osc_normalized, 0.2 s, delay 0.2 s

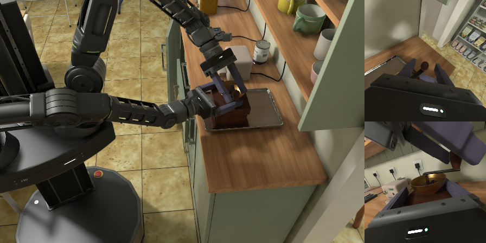R 196 655 908, 2 100 -3, 100 -2 0, 110. L 269 618 975, 75 13 -64, 17 -98 0, 60. Camera 853 70 1692, -58 34 -74, 51 86 0

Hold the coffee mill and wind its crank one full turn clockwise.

[-0.001, -0.104, 0.018, 0.000, 0.000, 0.000, -1.00, -0.131, -0.026, 0.210, -0.003, 0.050, -0.005, -0.09]
